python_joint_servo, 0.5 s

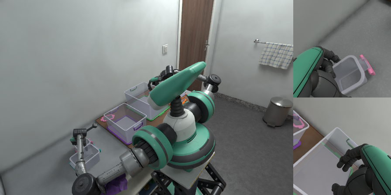R joints 122 84 -85 131 81 -73 41, 462 -248 242, 13 2 -99, 98 17 14, 33, tips 15 22 124, 24 71 125, 7 71 125, -10 40 66, -21 39 60. L joints 53 68 -42 103 57 -63 31, 573 351 38, -1 0 -100, -100 -1 1, 56, tips 15 2 125, 15 -96 126, 6 -43 74, -10 -40 65, -22 -40 58. Torso joints 194. Base. Camera -286 542 866, 61 -58 -54, -71 -70 -6
right.servo_j([2.131, 1.459, -1.483, 2.294, 1.409, -1.278, 0.718])
right.gripper.move(0.033)
right.move_thumb(0.015, 0.022, 0.124)
right.move_index(0.024, 0.071, 0.125)
right.move_middle(0.007, 0.071, 0.125)
right.move_ring(-0.010, 0.040, 0.066)
right.move_little(-0.021, 0.039, 0.060)
left.servo_j([0.929, 1.195, -0.736, 1.795, 0.999, -1.105, 0.532])
left.gripper.move(0.056)
left.move_thumb(0.015, 0.002, 0.125)
left.move_index(0.015, -0.096, 0.126)
left.move_middle(0.006, -0.043, 0.074)
left.move_ring(-0.010, -0.040, 0.065)
left.move_little(-0.022, -0.040, 0.058)
torso.move(0.194)
base.move(0.000, 0.000, 0.000)

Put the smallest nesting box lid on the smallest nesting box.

right.servo_j([2.131, 1.459, -1.483, 2.293, 1.409, -1.278, 0.717])
right.move_thumb(0.015, 0.023, 0.124)
left.servo_j([1.080, 1.139, -0.736, 1.789, 1.043, -1.252, 0.501])
left.gripper.move(0.057)
left.move_ring(-0.010, -0.040, 0.066)
left.move_little(-0.021, -0.039, 0.060)
